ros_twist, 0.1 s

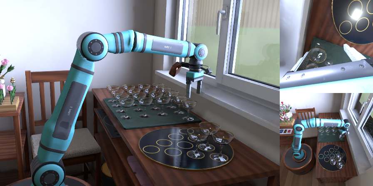R 645 489 940, 0 0 -100, -37 -93 0, 110. Base. Camera 743 -934 1295, -26 93 -25, 96 28 3

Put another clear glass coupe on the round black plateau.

twist: {linear: {x: -0.060, y: 0.164, z: -0.062}, angular: {x: -0.03, y: -0.01, z: 0.43}}
gripper: {position: 0.110}
cmd_vel: {linear: {x: 0.000, y: 0.000}, angular: {z: 0.00}}
